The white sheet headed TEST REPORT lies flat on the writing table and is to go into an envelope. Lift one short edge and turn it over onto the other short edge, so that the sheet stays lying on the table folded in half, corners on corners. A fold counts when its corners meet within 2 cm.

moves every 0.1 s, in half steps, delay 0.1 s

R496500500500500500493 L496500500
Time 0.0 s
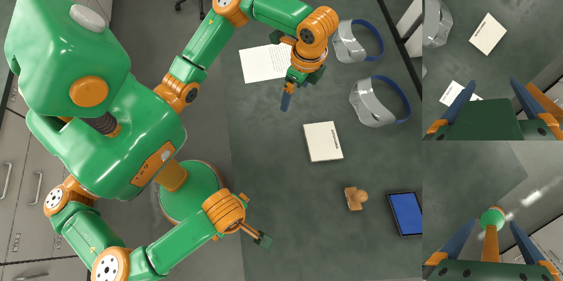C567 R487665258500600500434500425080e442613236 L532653336500600500435501424080e494604369

R499500508503498497500 L498500510500504500500
R502500521510498493484 L501500527501508498500
R506500540516496488500 L505502548502514496500e487510520
R509500559523492484487 L509504568502522496500e478508525
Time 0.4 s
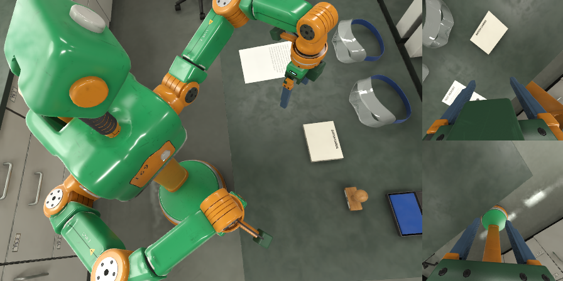C567 R487665261503600504435505424059e441614235 L533653339501600500432501427080e494606370

R512502571526490481500 L511508579502526495500e472506527
R513502574527492479488 L510512581502526495500e473506525
R512504576530492478500 L510516581504526495500e477510522
R513506578530492478489 L510518581504526495500
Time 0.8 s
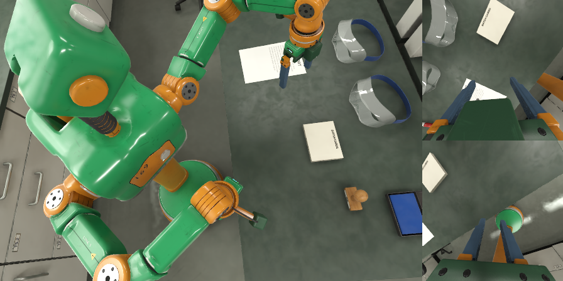C567 R491665276516596522442527423034e441617233 L535655356504600500420503440080e488608376

R513508583531492481500 L512522580504526495500
R513508585531490481491 L512524580504524495500
R514510587531490481500 L511528579505524494500
R512512591531492481495 L511530577505524494500
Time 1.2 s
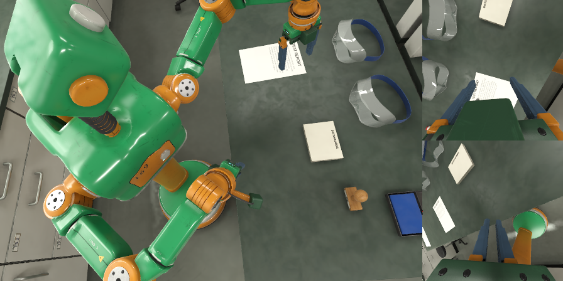C567 R494667291526588540451548427013e442624232 L538659371506600501411506454080e485611380

R512514595531492481500 L510534575504524495500
R513514598531494481500 L510536575504524495500
R513520598528494482500 L511540573505522494500
R510528594527494484493 L511546568505520494500
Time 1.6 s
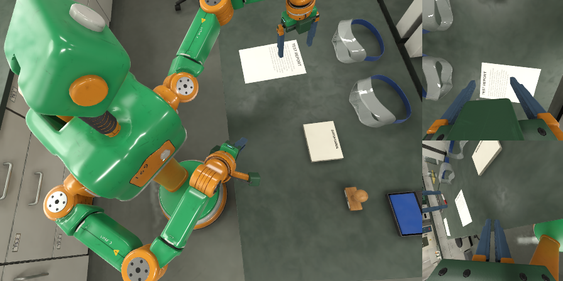C567 R498671313535571561464570438007e445633236 L541667389510599501404510472080e484615382

R510536590526494485500 L510554561502520495500
R508542585524494486500 L509560554502518495500
R507540573518496488500 L509556543504514495500
R504534554515498491500 L505544533503510497500
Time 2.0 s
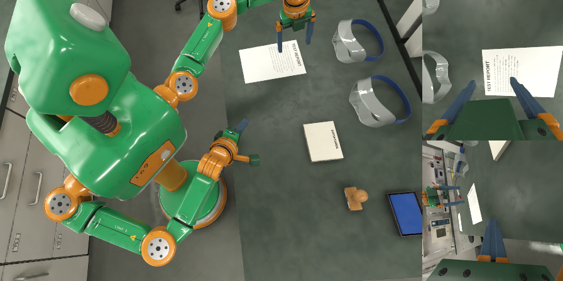C567 R500679332538557573474582450000e448644245 L543679402513599500402513485080e487620382

R501522531 L500526520503506499500
R499510513 L497510507
R497502501501500498500
hold
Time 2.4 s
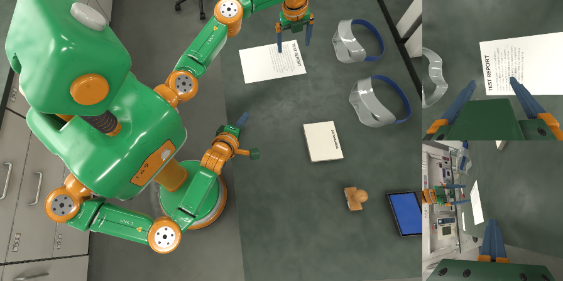C567 R501682338539552576476586454000e448650251 L543684406514599501402514489080e490624380

hold
hold
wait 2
R496498500 L493500497
hold
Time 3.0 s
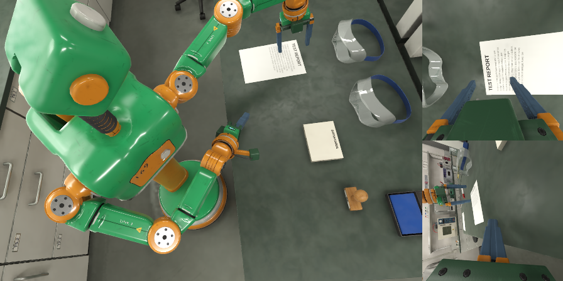C567 R501683338539551576477586454000e448650250 L543683406514599502402514489080e490624380

hold
R496500500 L495498498
hold
L494502499
L492514507
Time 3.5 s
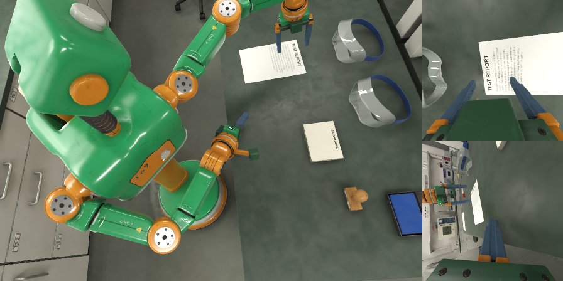C567 R501682338539551576477586454000e448650250 L543684406514599502402514489080e489623381

L490526513
L491528509500498500500
L495524502
L495516498
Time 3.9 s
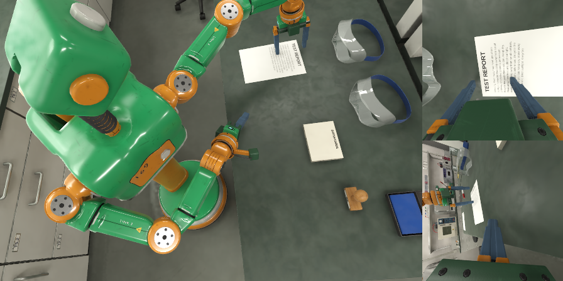C567 R501683338539551576477586454000e448650250 L542688408514599501402514489080e490625381

L498520499
hold
L505520502
hold
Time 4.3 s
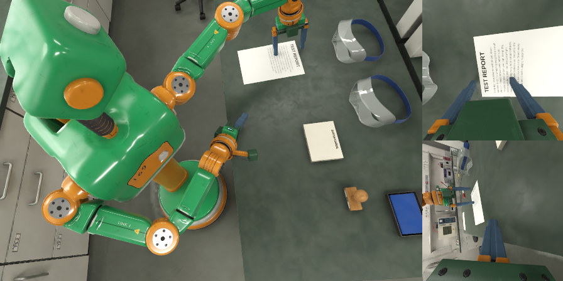C567 R500682337539551577477586455000e448650251 L540689407512599502401512488078e491626380

hold
L507512490
L505508474
L501506454500500496500
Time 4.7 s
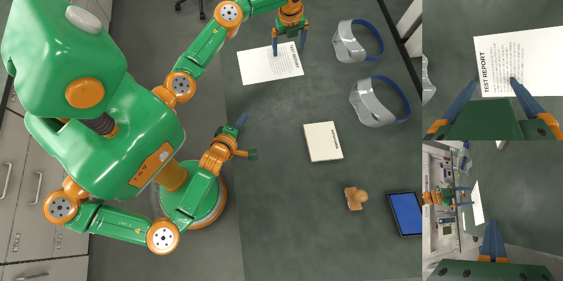C567 R500682338539551577477586454000e448650251 L540689406511599502401511488080e490625380

L496508437498500499500
L491508428500500500500
L488506424498500499500
L489506427498500499500
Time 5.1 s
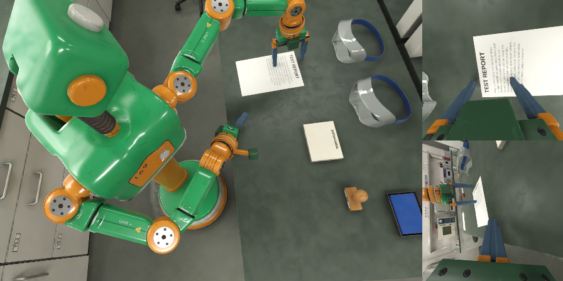C567 R501682338539551576477586454000e448650251 L539689393509600502401509489080e485621383

L488506429497500501500
L487506426497500501500
L487506426498500504500
L487506426
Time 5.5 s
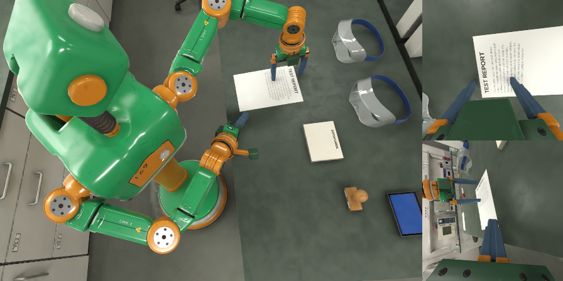C567 R501682338539551576477586454000e448650251 L536690378506600502401506489080e483619383

L487504431499500502500
L489504442497500501500
R498500499 L493504457497500501500
L495508476498500505500
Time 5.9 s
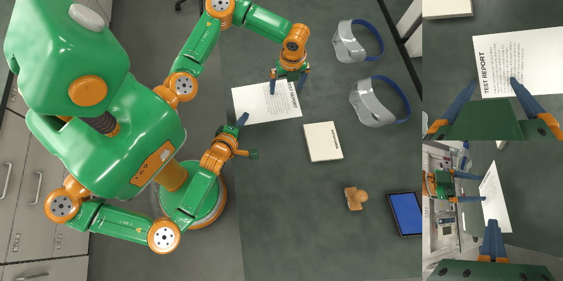C567 R501682338539551576477586454000e448650251 L535690366504600501401504489080e486619382

L498510490498500510500
L499510497
hold
hold
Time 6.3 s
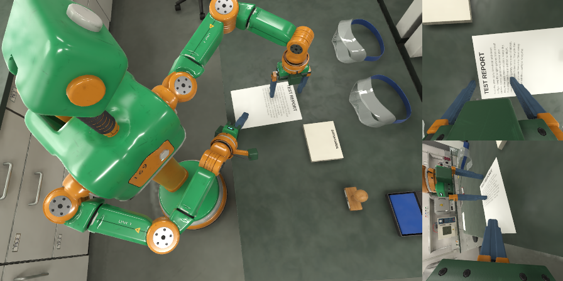C567 R500682338539551576477586454000e448650251 L534691363499600500401499488080e488621381

hold
L496510498498500504493
L493512497498500504486
L488512497
L484512497
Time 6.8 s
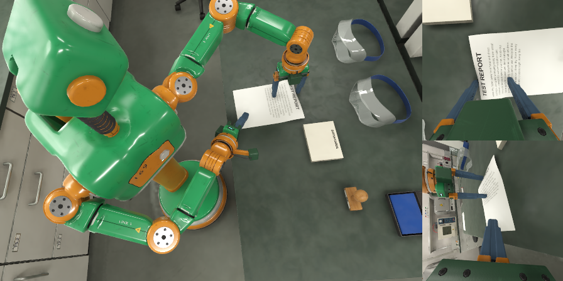C567 R501682338539551576477586454000e448650251 L534691363500600500401500488068e488621381

L484512497
hold
hold
L490512498
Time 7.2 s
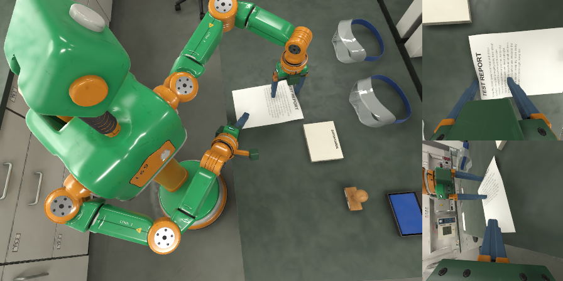C567 R501683338539551576477586454000e448650251 L534691363500600500401500488067e487620381

L490510498500500500500
L490506498502500490500
L494502499500500476500
L496500500490500474500
